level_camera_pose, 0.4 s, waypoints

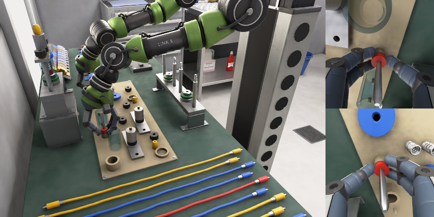R -285 449 855, 0 100 0, 98 0 18, 13, tips 0 -15 145, 12 15 147, -12 15 146. L -191 450 602, 0 100 1, -90 0 -43, 13, tips 0 16 145, 12 -14 147, -12 -14 147. Base. Camera 478, -1 53 85, 100 2 0
R429612464500600500598500518013t500500500i500500500m500500500 L452613400500600501410500457013t500500500i500500500m500500500 B500500500

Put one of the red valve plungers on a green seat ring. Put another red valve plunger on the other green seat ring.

R435601464500600500598500518000t500508497i500493498m500495499 L458602403500600501410500457000t500494498i500505498m500504498
